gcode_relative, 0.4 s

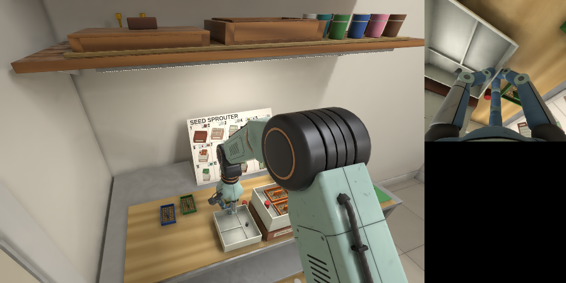R 486 -2 42, -7 -1 -100, 100 2 -7, 0, tips 0 -8 146, 4 5 146, -6 5 144. Base. Head -16 34. Camera 60 186 662, 80 -23 -56, -28 -96 0

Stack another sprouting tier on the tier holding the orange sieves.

G91 G1 X0.1 Y0.0 Z23.1 A0.0 B0.0 C0.0 S38.6
